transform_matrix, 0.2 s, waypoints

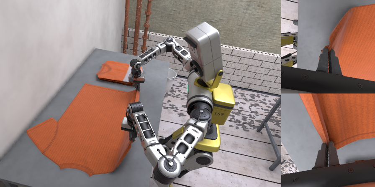R 419 -240 867, -18 0 -98, 98 1 -18, 4. L 345 267 950, 0 -1 -100, 100 0 0, 4. Base. Camera 252 906 1778, 10 -77 -63, -97 -20 10
right matrix: -0.006 0.984 -0.176 0.419 1.000 0.006 0.002 -0.240 0.003 -0.176 -0.984 0.867; gripper: 0.004
left matrix: -0.002 1.000 -0.002 0.345 1.000 0.002 -0.006 0.267 -0.006 -0.002 -1.000 0.950; gripper: 0.004
base: 0.000 0.000 0.000

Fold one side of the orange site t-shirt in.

right matrix: -0.006 0.978 -0.207 0.427 1.000 0.007 0.004 -0.241 0.005 -0.207 -0.978 0.872; gripper: 0.000
left matrix: -0.002 1.000 0.005 0.369 1.000 0.002 0.000 0.267 0.000 0.005 -1.000 0.963; gripper: 0.006
